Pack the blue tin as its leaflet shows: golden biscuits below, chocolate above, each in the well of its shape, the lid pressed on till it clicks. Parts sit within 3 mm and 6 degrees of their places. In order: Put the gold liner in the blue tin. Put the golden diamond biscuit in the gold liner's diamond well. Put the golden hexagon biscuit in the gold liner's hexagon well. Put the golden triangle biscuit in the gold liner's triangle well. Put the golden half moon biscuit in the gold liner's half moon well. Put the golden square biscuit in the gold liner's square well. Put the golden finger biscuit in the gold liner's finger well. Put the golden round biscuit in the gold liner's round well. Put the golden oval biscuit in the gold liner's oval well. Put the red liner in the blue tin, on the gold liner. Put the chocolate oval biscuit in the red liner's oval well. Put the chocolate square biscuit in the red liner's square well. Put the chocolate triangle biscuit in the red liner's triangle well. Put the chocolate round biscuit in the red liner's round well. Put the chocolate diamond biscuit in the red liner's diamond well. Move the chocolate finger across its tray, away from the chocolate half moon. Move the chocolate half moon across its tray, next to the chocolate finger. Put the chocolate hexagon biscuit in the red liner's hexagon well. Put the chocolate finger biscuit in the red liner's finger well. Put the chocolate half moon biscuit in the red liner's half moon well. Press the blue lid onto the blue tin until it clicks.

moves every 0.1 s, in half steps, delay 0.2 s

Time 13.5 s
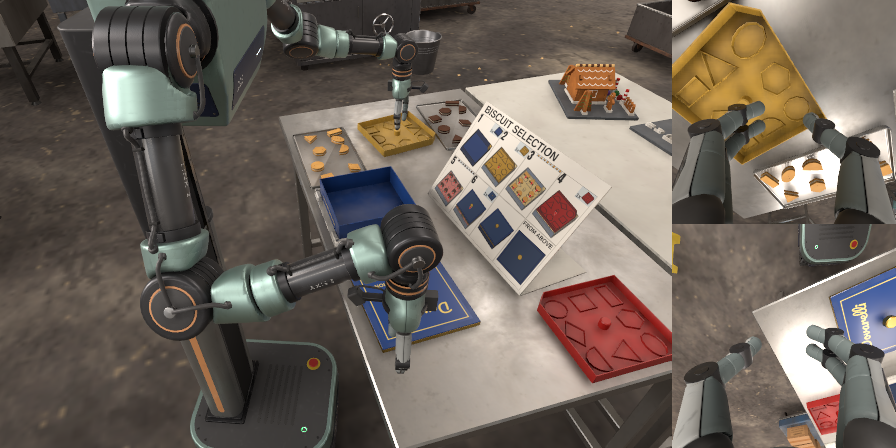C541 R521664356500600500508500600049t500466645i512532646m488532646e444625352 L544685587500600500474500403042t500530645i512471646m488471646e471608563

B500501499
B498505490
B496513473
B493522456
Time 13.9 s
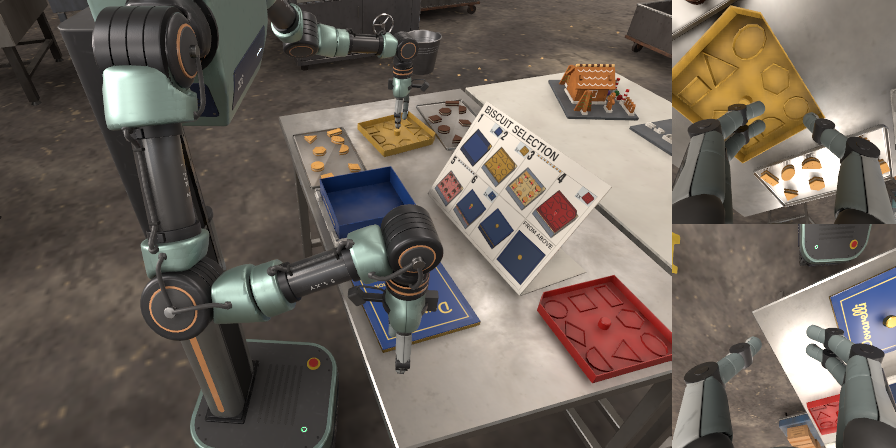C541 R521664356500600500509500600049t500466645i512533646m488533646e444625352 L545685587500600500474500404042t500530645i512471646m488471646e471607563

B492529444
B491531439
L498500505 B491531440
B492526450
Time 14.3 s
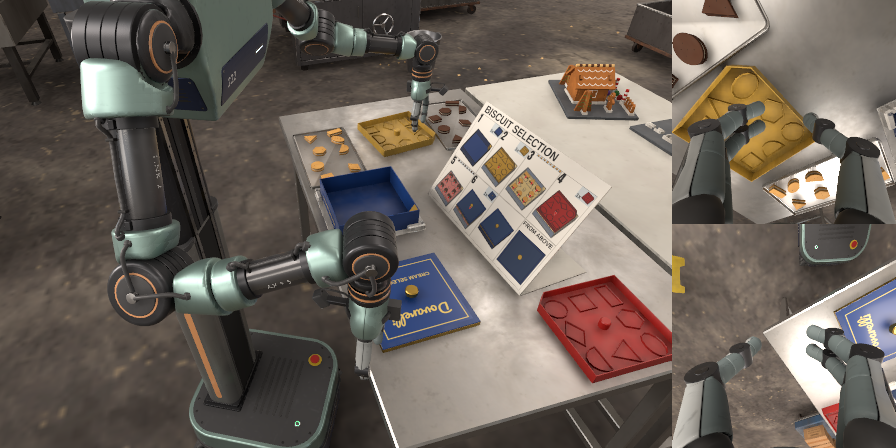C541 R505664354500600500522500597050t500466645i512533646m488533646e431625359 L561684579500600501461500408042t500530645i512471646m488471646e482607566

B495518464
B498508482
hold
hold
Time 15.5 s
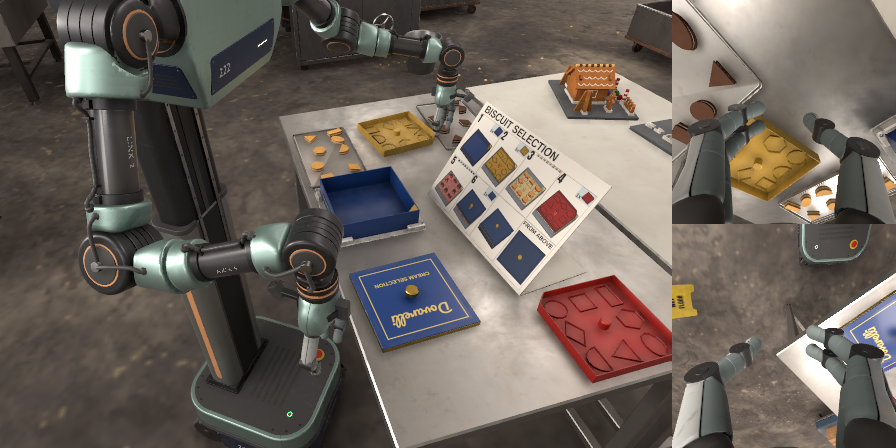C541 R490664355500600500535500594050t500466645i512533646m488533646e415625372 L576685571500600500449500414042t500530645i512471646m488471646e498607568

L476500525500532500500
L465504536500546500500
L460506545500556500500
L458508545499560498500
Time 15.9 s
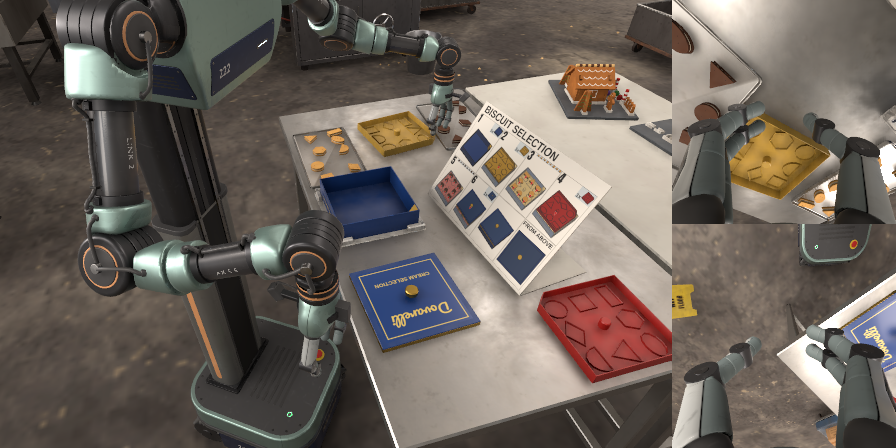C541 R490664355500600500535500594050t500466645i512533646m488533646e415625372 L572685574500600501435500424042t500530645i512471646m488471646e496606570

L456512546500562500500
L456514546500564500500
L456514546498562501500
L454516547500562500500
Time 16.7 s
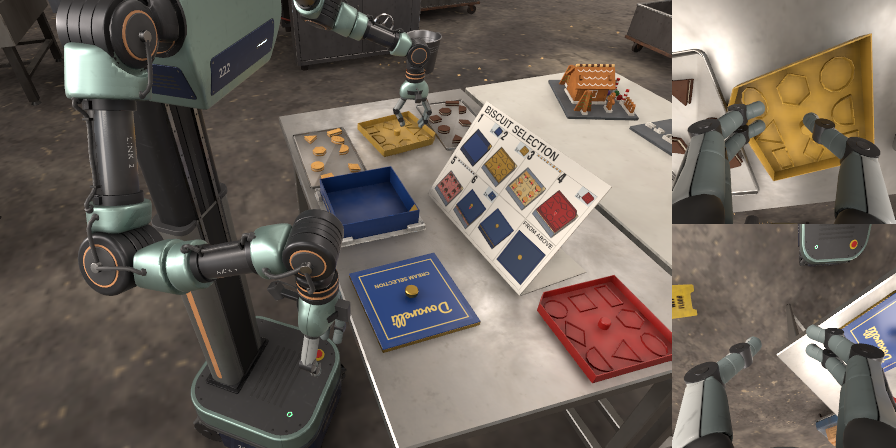C541 R490664355500600500535500594050t500466645i512533646m488533646e415625372 L554691595500600500400500507042t500530645i512471646m488471646e485596584

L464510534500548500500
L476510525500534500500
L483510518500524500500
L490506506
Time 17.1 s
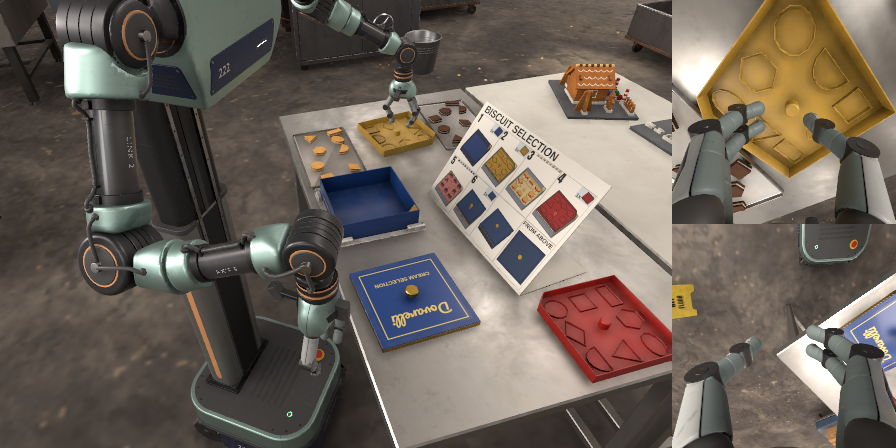C541 R490664355500600500535500594050t500466645i512533646m488533646e415625372 L547694603500600500410500544042t500530645i512471646m488471646e482593587

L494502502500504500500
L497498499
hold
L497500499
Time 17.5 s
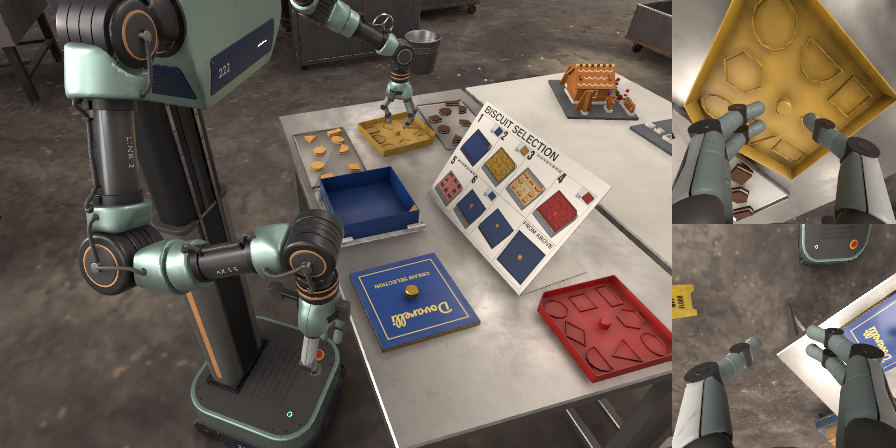C541 R490664355500600500535500594050t500466645i512533646m488533646e415625372 L545696605500600500414500552042t500530645i512471646m488471646e481594586

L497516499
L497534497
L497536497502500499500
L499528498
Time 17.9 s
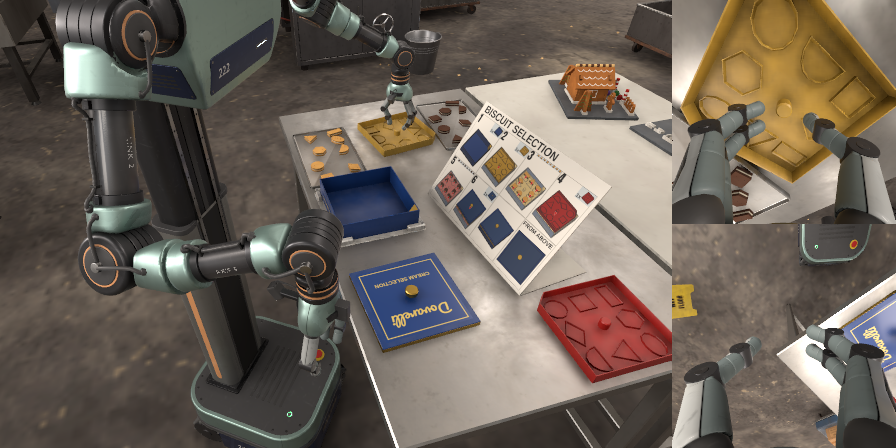C541 R490664355500600500535500594050t500466645i512533646m488533646e415625372 L545698605500600499414500551042t500530645i512471646m488471646e482595585

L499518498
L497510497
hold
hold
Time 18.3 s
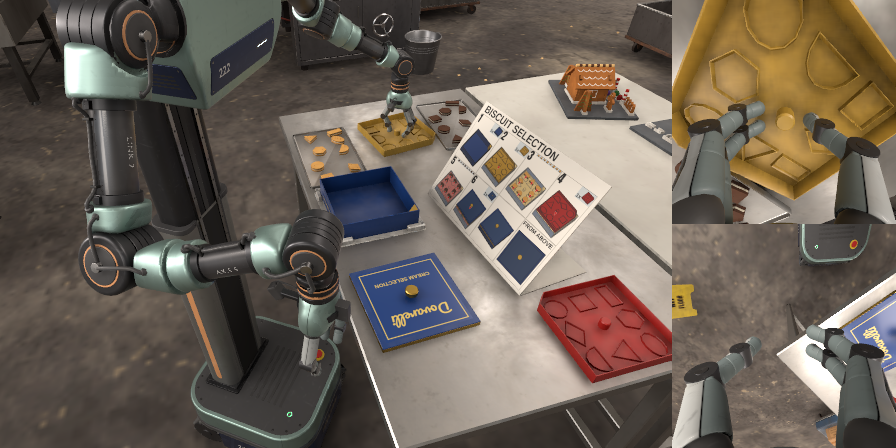C541 R490664355500600500535500594050t500466645i512533646m488533646e415625372 L545705604500600500414500552042t500530645i512471646m488471646e483602580

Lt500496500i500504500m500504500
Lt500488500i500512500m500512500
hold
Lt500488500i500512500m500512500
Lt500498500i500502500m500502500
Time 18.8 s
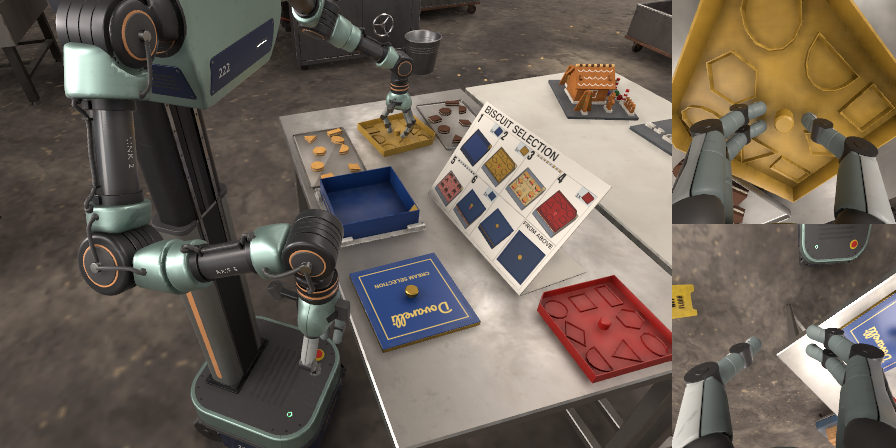C541 R490664355500600500535500594050t500466645i512533646m488533646e415625372 L545705604500600500414500552034t500526645i512475647m488475647e483602580

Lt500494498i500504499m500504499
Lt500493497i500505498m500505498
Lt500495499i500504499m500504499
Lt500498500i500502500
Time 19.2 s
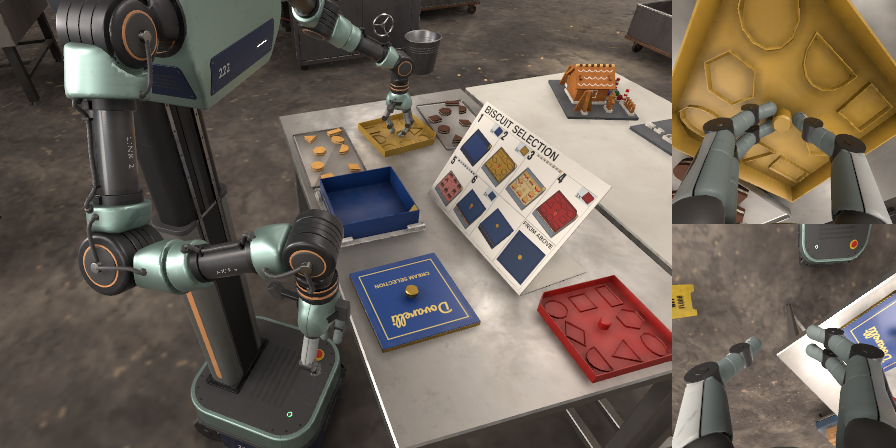C541 R490664355500600500535500594050t500466645i512533646m488533646e415625372 L545705604500600500414500552017t500517645i512484646m488483647e483602580

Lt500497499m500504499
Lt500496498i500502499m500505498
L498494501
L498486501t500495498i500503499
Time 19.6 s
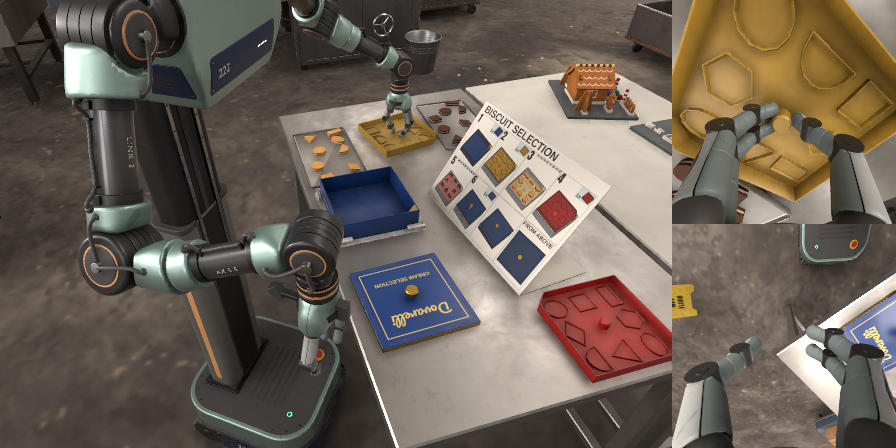C541 R490664355500600500535500594050t500466645i512533646m488533646e415625372 L545705604500600500414500552014t500516645i512486646m488484646e483602580

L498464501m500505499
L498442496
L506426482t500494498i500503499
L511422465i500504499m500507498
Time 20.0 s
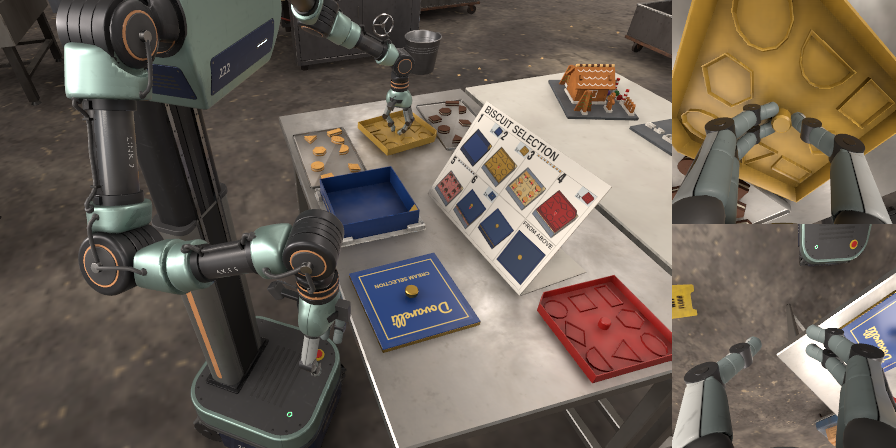C541 R490664355500600500535500594050t500466645i512533646m488533646e415625372 L545702605500600500414500552013t500515645i512486646m488484646e482599583

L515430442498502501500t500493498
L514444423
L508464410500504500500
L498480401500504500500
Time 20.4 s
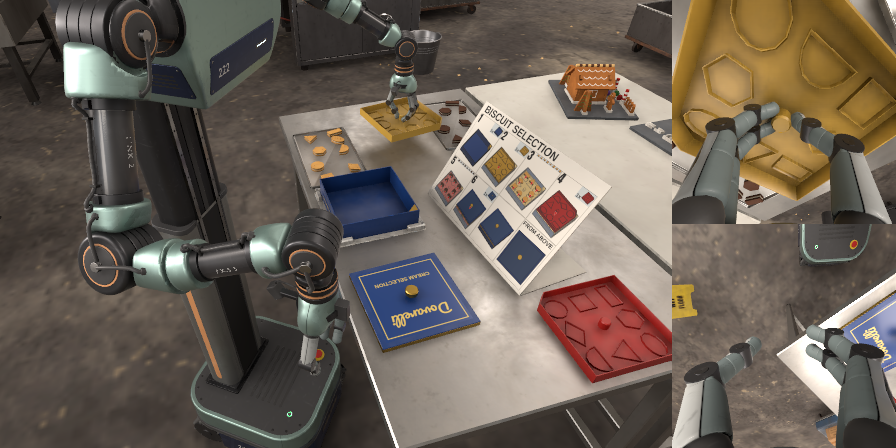C541 R490664355500600500535500594050t500466645i512533646m488533646e415625372 L548686598500600501415500552012t500515645i512487646m488485647e482583591

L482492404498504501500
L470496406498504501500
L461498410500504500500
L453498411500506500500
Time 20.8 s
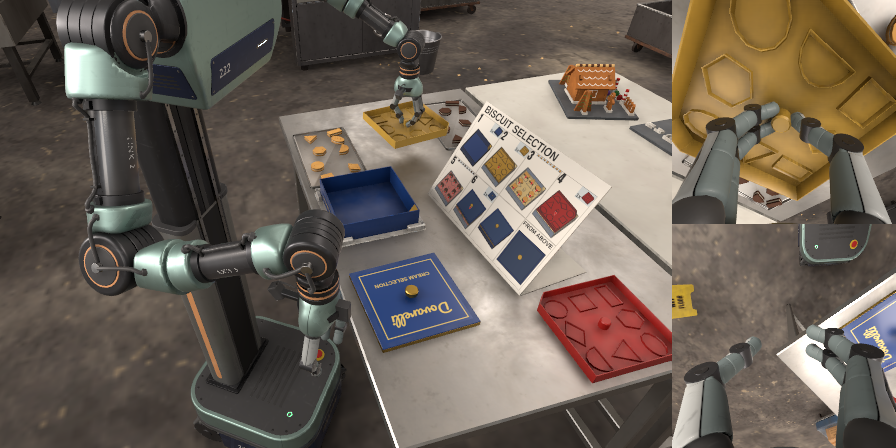C541 R490664355500600500535500594050t500466645i512533646m488533646e415625372 L548682577500600501416500555012t500515645i512487646m488484647e483579593

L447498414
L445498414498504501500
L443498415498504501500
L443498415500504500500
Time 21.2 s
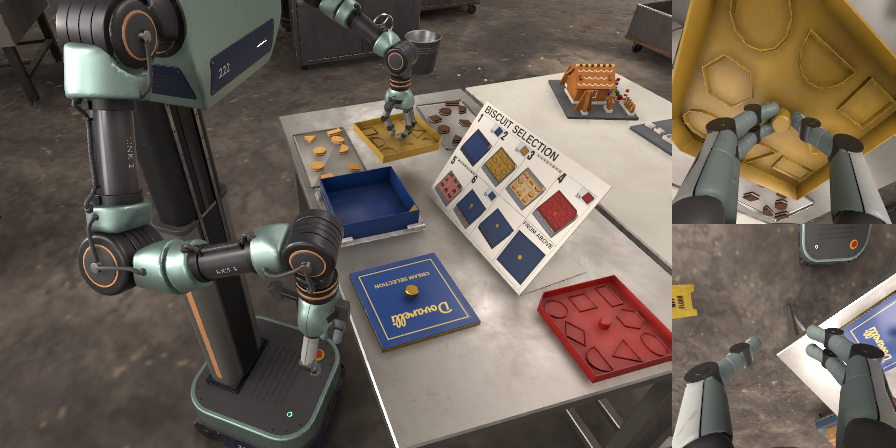C541 R490664355500600500535500594050t500466645i512533646m488533646e415625372 L539682558500600501418499557012t500515645i512487646m488484647e479584592

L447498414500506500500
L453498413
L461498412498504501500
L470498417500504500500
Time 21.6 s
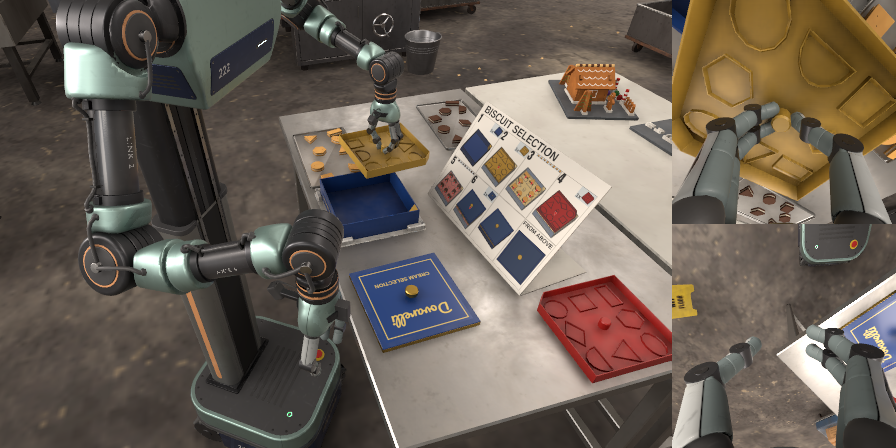C541 R490664355500600500535500594050t500466645i512533646m488533646e415625372 L527682539500600501420500560012t500515645i512487646m488484647e467599585

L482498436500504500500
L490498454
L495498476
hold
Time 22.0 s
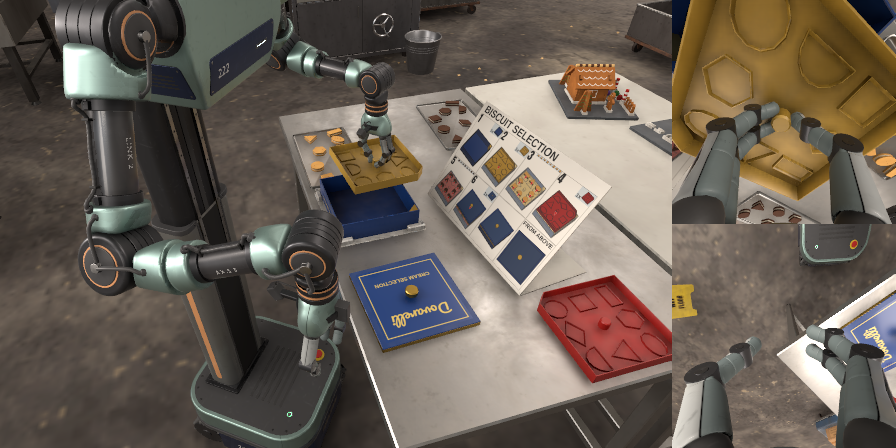C541 R490664355500600500535500594050t500466645i512533646m488533646e415625372 L521682522500600500422500562012t500515645i512487646m488484647e455618566

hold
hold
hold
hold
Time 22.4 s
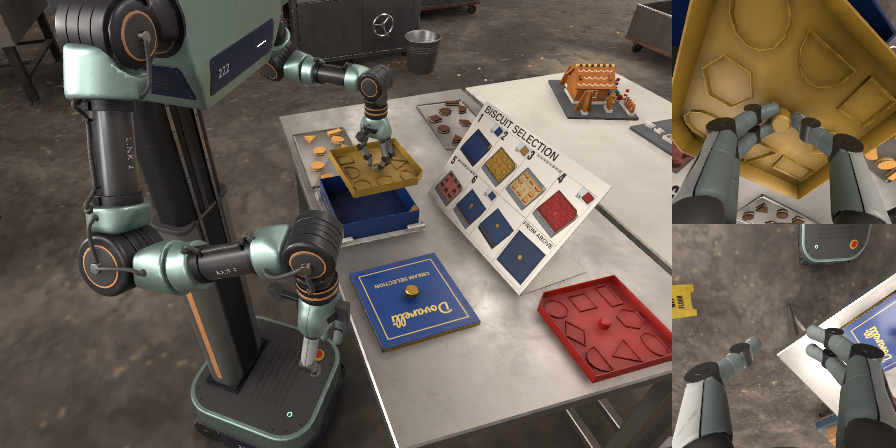C541 R490664355500600500535500594050t500466645i512533646m488533646e415625372 L520681519500600500422500563012t500515645i512487646m488484647e453621561

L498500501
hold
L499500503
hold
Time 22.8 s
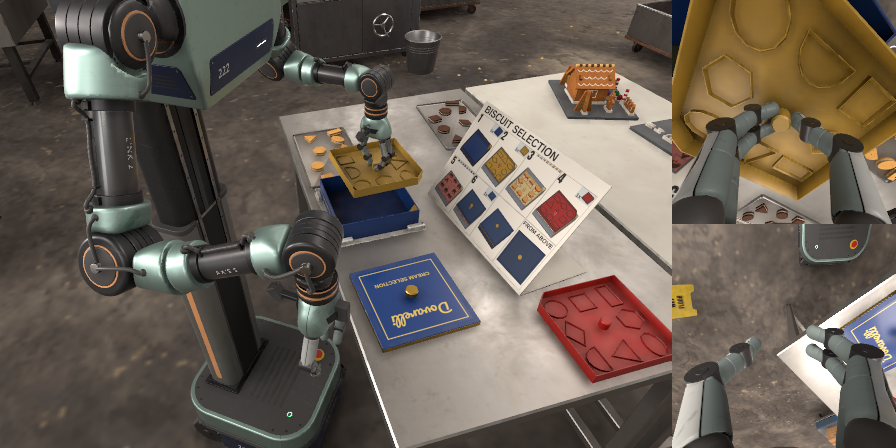C541 R490664355500600500535500594050t500466645i512533646m488533646e415625372 L520682519500600500422500563012t500515645i512487646m488484647e453621561

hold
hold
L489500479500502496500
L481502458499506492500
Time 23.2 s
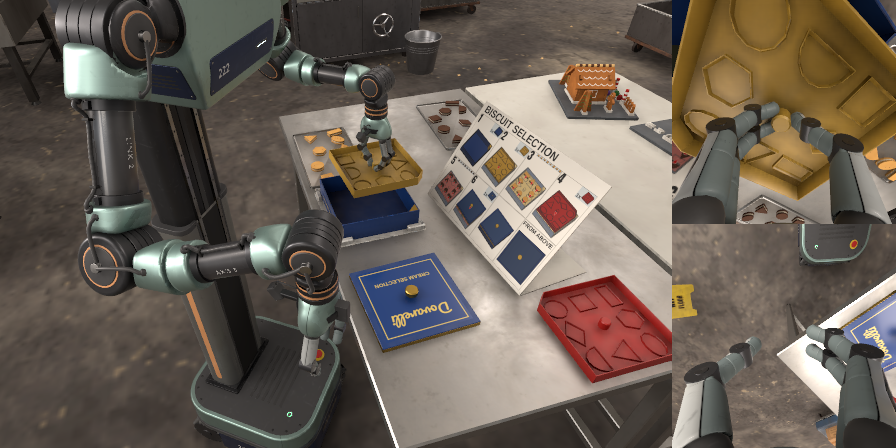C541 R490664355500600500535500594050t500466645i512533646m488533646e415625372 L520682519500600500422500563012t500515645i512487646m488484647e453621562

L474504442496508491500
L473508435496508491500t500494498m500508497
L473514440498506490500
L478516453499506492500
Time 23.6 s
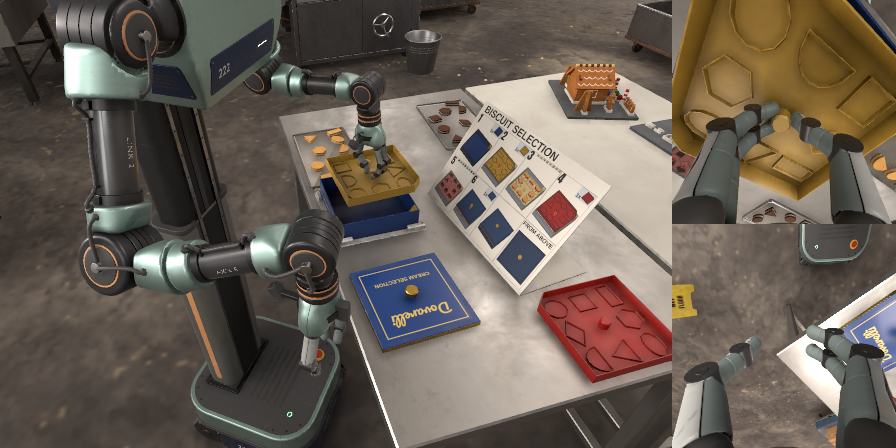C541 R490664355500600500535500594050t500466645i512533646m488533646e415625372 L517683509505600498425505566012t500515645i512487646m488484647e445626550

L489518472
L495518493
L500514504
L498512505
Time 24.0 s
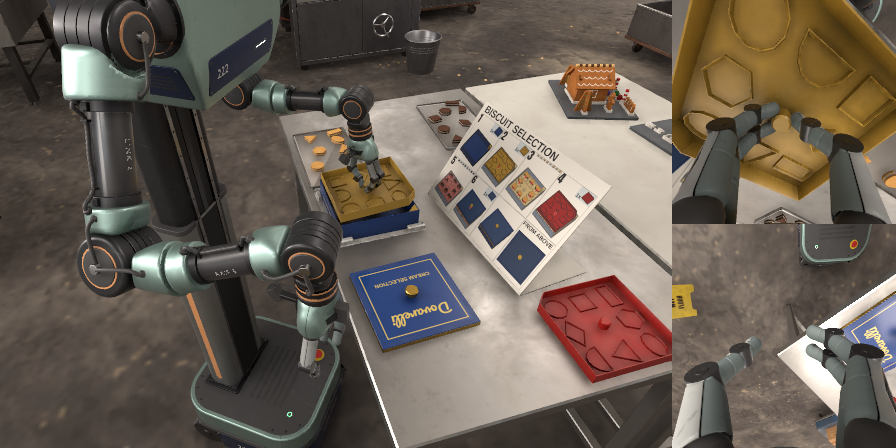C541 R490664354500600500535500594050t500466645i512533646m488533646e415625372 L513687500509600497427509568012t500515645i512487646m488485646e434628531

L493508505
L489504505
L493504503501500502500
L496510502502500504500
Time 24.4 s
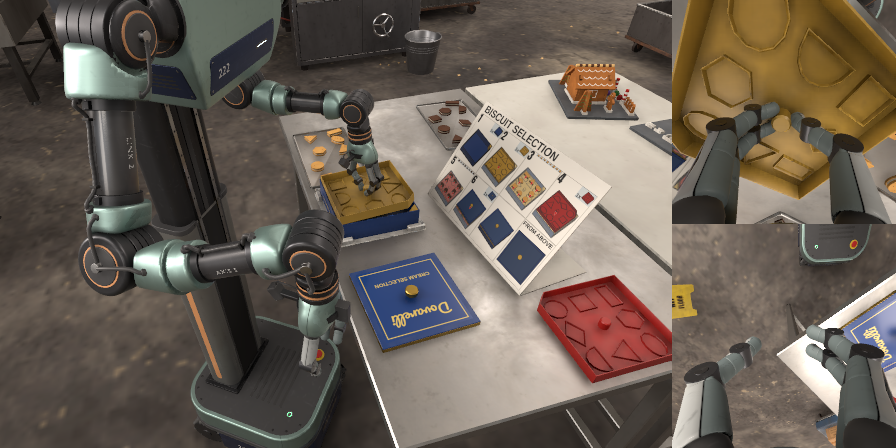C541 R490664355500600500535500594050t500466645i512533646m488533646e415625372 L513690501509600497427509568012t500515645i512487646m488485646e434627531

L498514501502500506500
L500516500503500507500
L500520500503500507500
L501524497
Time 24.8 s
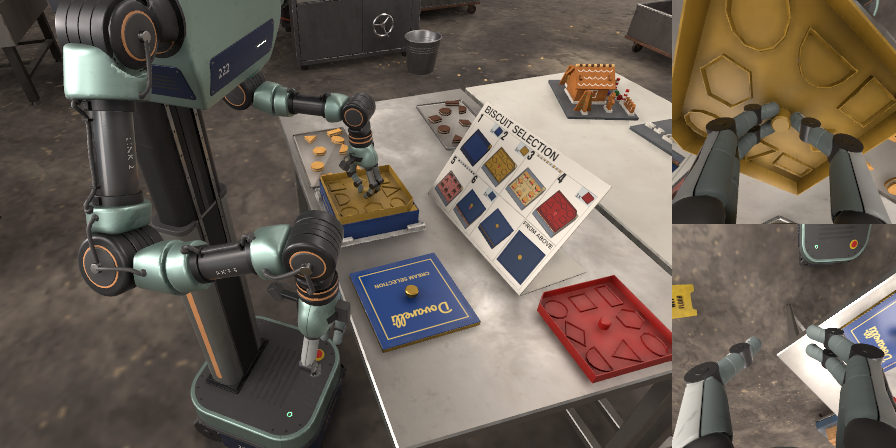C541 R490664355500600500535500594050t500466645i512533646m488533646e415625372 L513692501506600498427506568012t500514645i512487646m488484647e434628531

L502522499
L500518500502500499500
L500510500
hold
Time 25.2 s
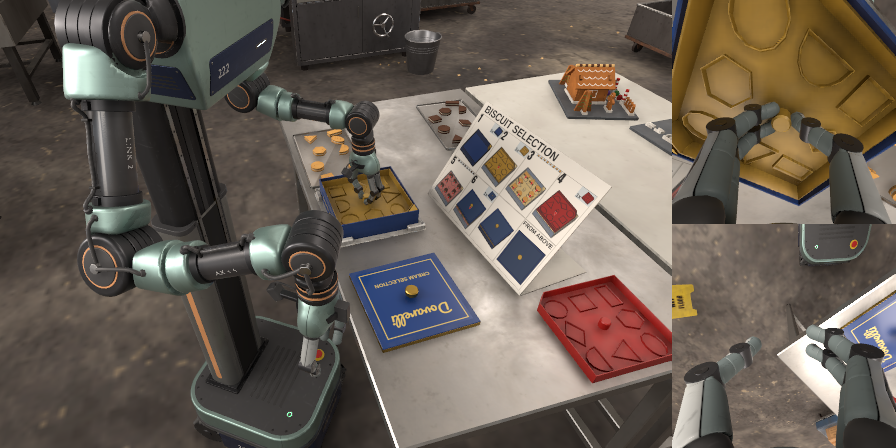C541 R490664355500600500535500594050t500466645i512533646m488533646e415625372 L513697501504600500427503568012t500515645i512487646m488485646e437629529

hold
hold
L499508503501500502500
L499518503
L499520503501500502500
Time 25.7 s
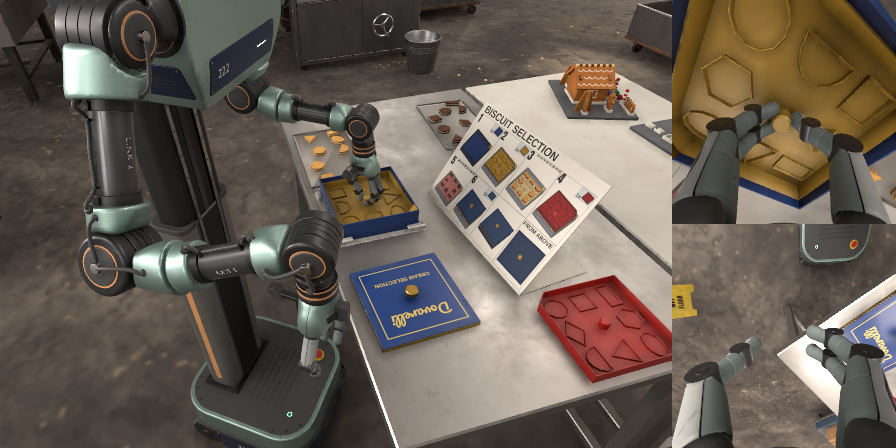C541 R490664355500600500535500594050t500466645i512533646m488533646e415625372 L513698501504600501427502568012t500515645i512487646m488485646e437629528

L499516503
L498510501
L498504501t500496498i500502499m500506498
Lt500498500i500501500m500502500
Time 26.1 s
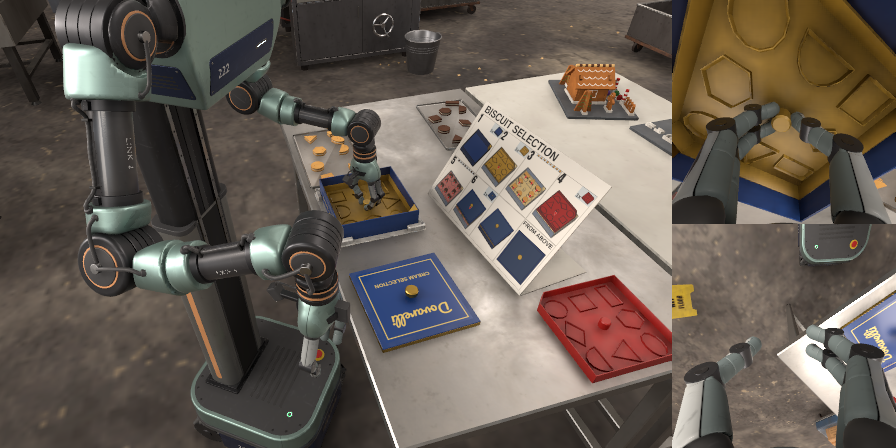C541 R490664355500600500535500594050t500466645i512533646m488533646e415625372 L513702501502600501427501569012t500515645i512487646m488485646e439630528

Lt500501500i500499500m500499500
Lt500502500i500498500m500498500
Lt500503500i500496500m500497500
Lt500504500i500495500m500496500
Lt500509500i500489500m500491500
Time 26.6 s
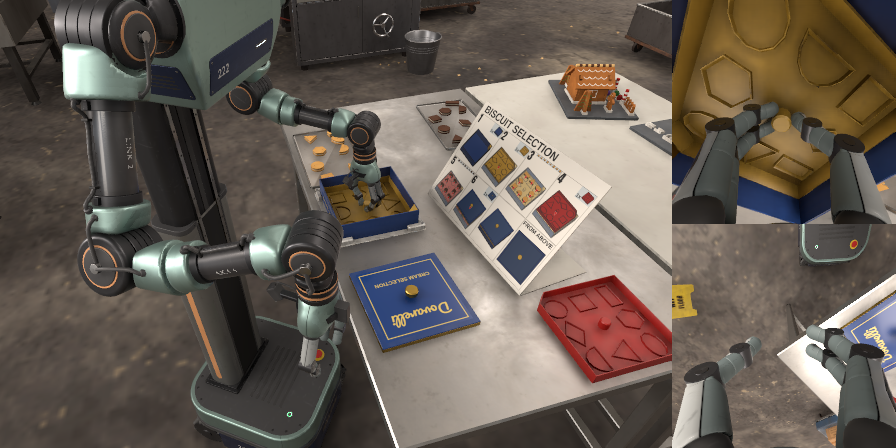C541 R490664354500600500535500594050t500466645i512533646m488533646e415625372 L513703501502600501427501568015t500517645i512486646m488483647e439630528

Li500492500m500493500
hold
hold
hold
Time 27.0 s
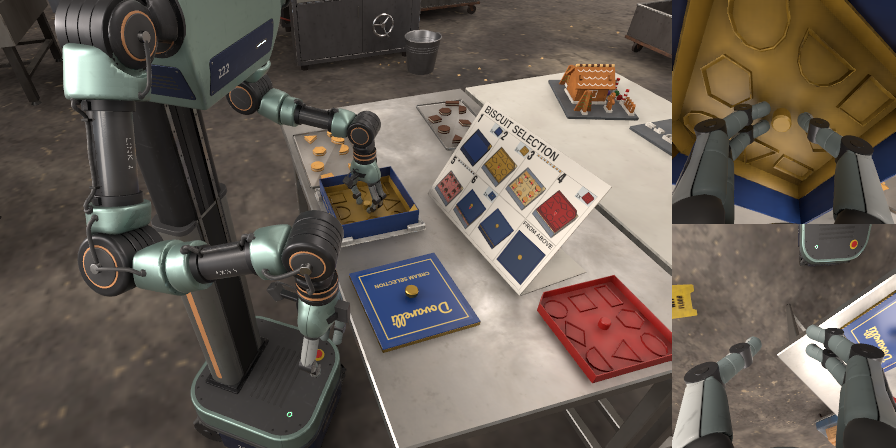C541 R490664355500600500535500594050t500466645i512533646m488533646e415625372 L513703501502600501427501568032t500525645i512476646m488476647e439630528

L499486503
L499470503
L498458501
L496452502
L496450502
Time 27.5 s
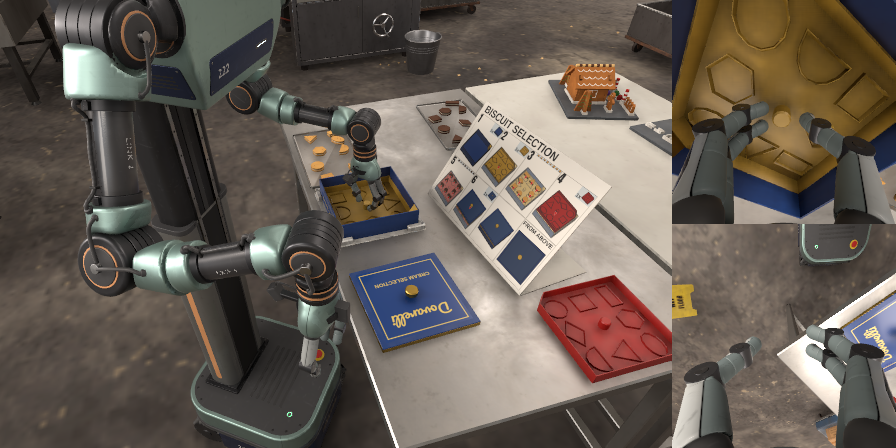C541 R490664355500600500535500594050t500466645i512533646m488533646e415625372 L514700501502600501427501568034t500526645i512476646m488475647e439630528

L498452501
L498456501
L499464503
L499480503
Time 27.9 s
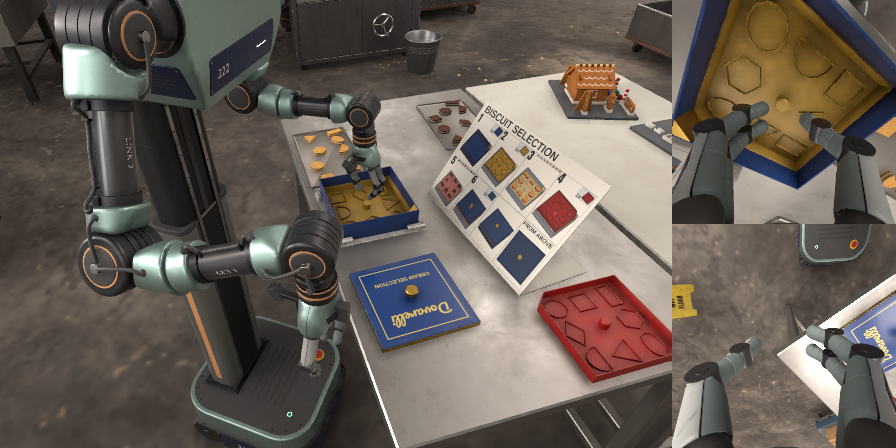C541 R490664355500600500535500594050t500466645i512533646m488533646e415625372 L513690501503600501427501568034t500526645i512476646m488475647e437629528

hold
hold
hold
B497498503
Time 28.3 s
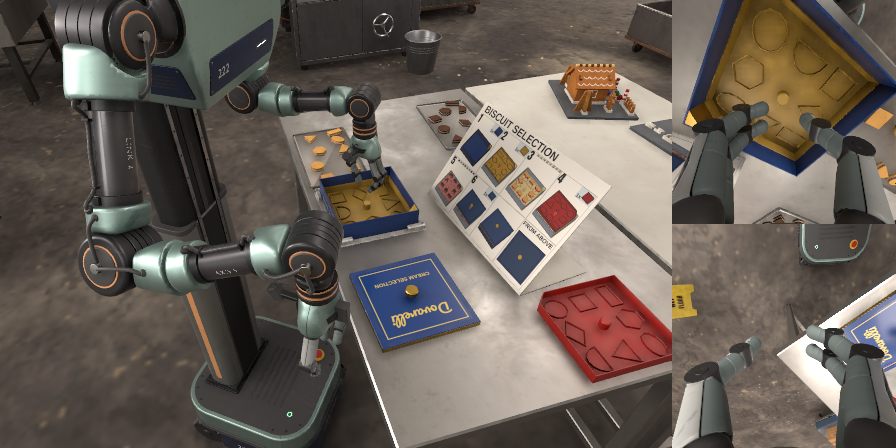C541 R490664355500600500535500594050t500466645i512533646m488533646e415625372 L513685501502600501427501568034t500526645i512476646m488475647e438629528

B488491510
B476481521
B465472530
B459467536
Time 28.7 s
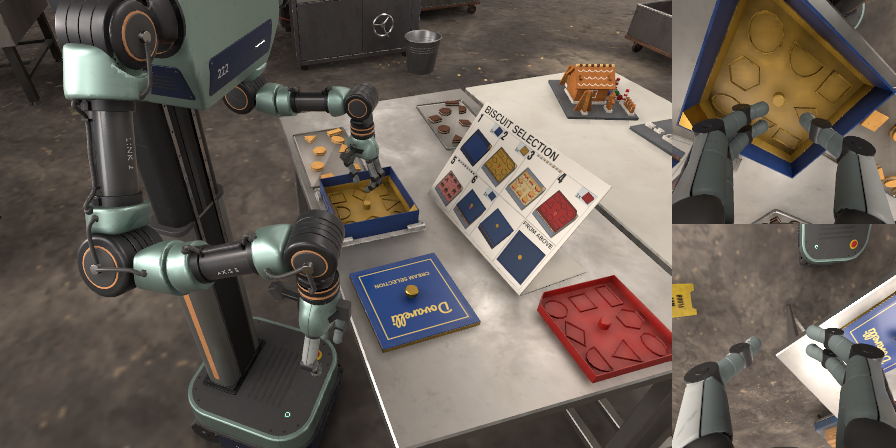C541 R490664355499600500533500594050t500466645i512533646m488533646e414625371 L510686502502600501426501567034t500526645i512476646m488475647e435629528

B455465538
B458467537
B465472531
B475479523
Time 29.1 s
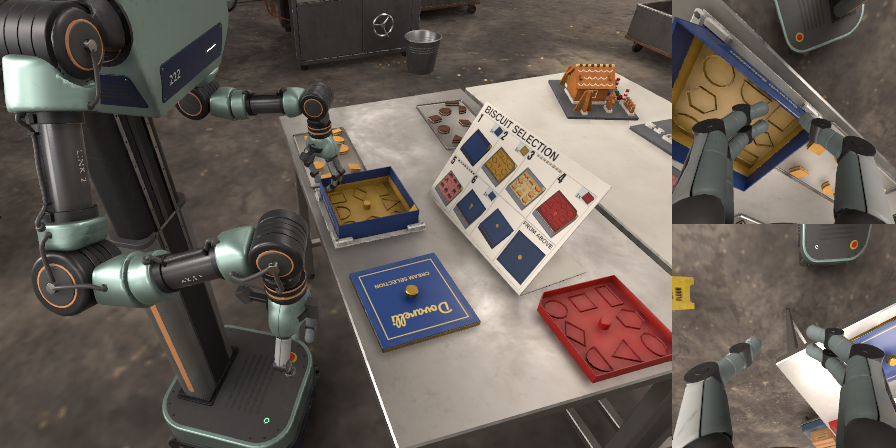C541 R477663355500600500523500597050t500466645i512533646m488533646e403625363 L482685503503600501419501559034t500526645i512476646m488475647e407629522

B488490512
hold
hold
hold
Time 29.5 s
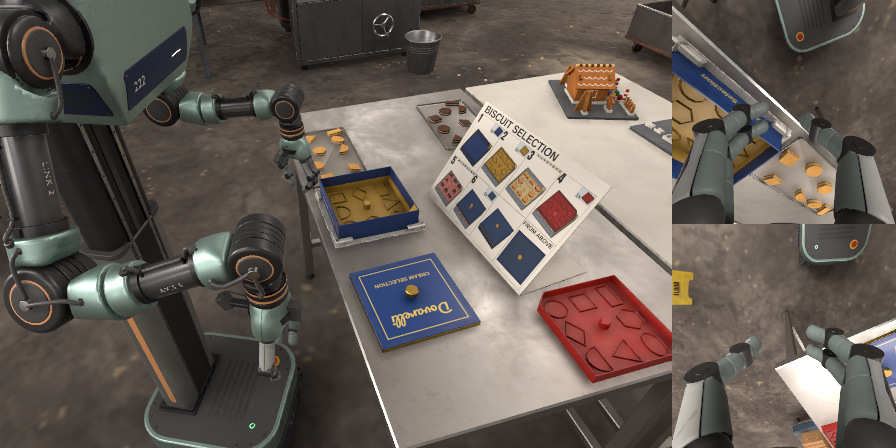C541 R473664354500600500517500599050t500466645i512533646m488533646e397625357 L469684502503600502416501554034t500526645i512476646m488475647e391629515

hold
hold
hold
hold
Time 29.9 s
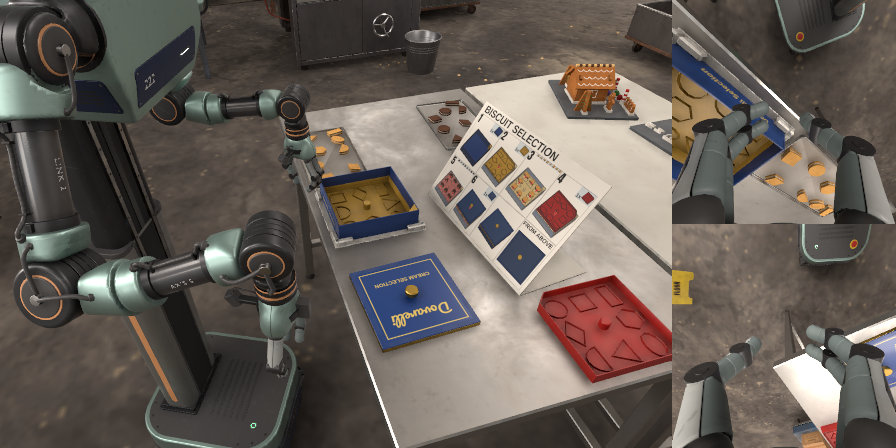C541 R475664355500600500517500598050t500466645i512533646m488533646e398625357 L471685503502600501416501554034t500526645i512476646m488475647e391629516

hold
hold
L502500506500502500500
L508496514500508500500
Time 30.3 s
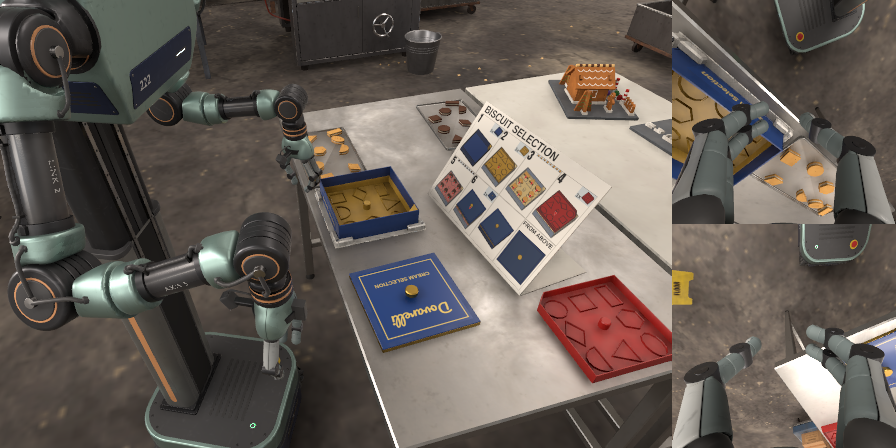C541 R474664354500600500517500598050t500466645i512533646m488533646e397625357 L470685502502600502416501554034t500526645i512476646m488475647e391629515

L516492528500516500500t500503500i500497500m500498499
L526494543500526500500
L537496552498532501500m500498500
L541498557499534503500
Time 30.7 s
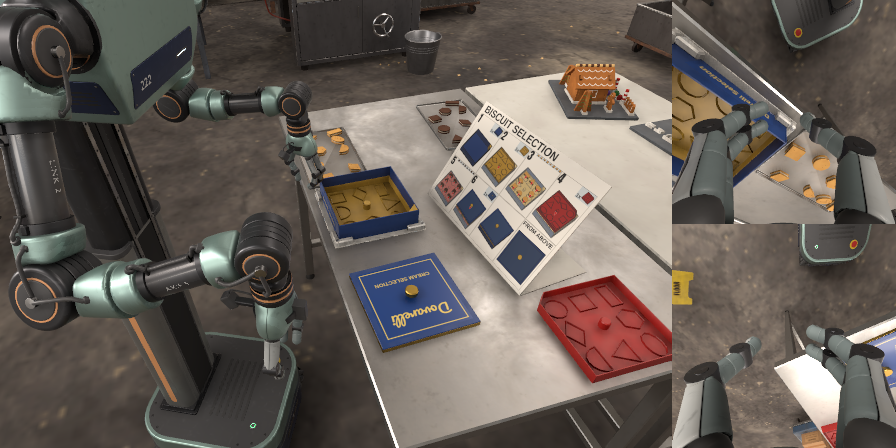C541 R474664354500600500517500598050t500466645i512533646m488533646e397625357 L473684507502600502421501561036t500527645i512474646m488474646e393630521

L542498559500536500500
L540498555500536500500
L537498554500534500500
L538498556500534500500
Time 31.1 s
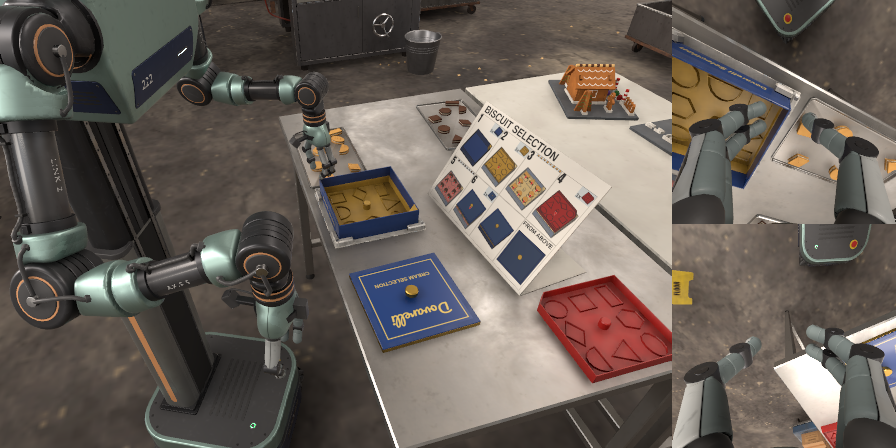C541 R474664355500600500517500598050t500466645i512533646m488533646e397625357 L482684519501600501440500580039t500529645i512473646m488472647e404628540

L538498556500534500500
L541498557500536500500
L541500557500536500500
L541500557500536500500
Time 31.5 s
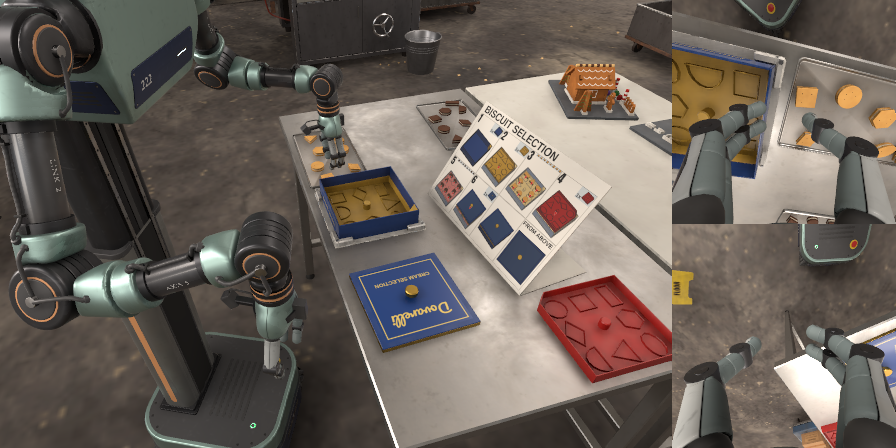C541 R474664354500600500517500598050t500466645i512533646m488533646e397625357 L491684531501600501462500593039t500529645i512473646m488472647e413622553

L537502554500534500500
L538508556500536500500
L537518552500534500500
L531534543500528500500
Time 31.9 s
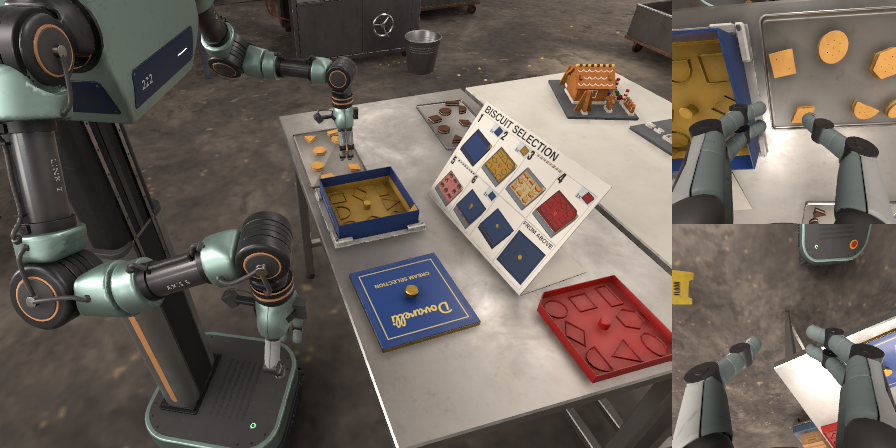C541 R474664354500600500517500598050t500466645i512533646m488533646e397625357 L500685543500600500489500599039t500529645i512473646m488472647e422618560

L525546533500522500500
L513546521500514500500
L504536509502508499500
L499520503
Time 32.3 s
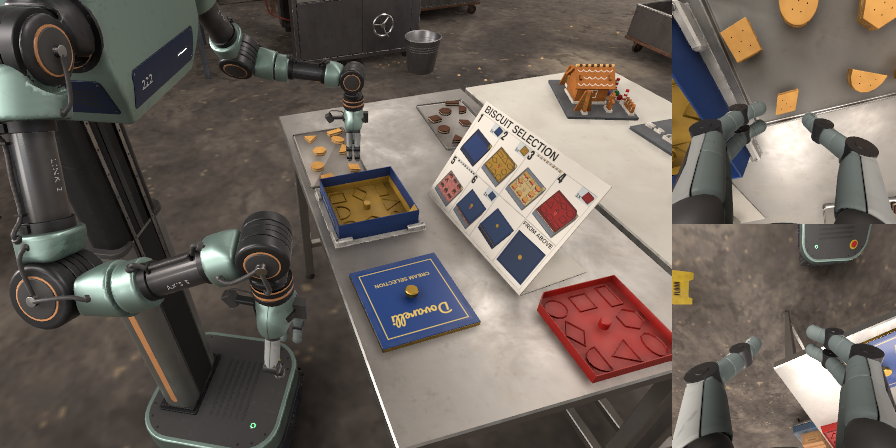C541 R474664355500600500517500598050t500466645i512533646m488533646e397625357 L507693552499600499508501600039t500529645i512473646m488472647e429618558

hold
hold
L497498499
L497502499
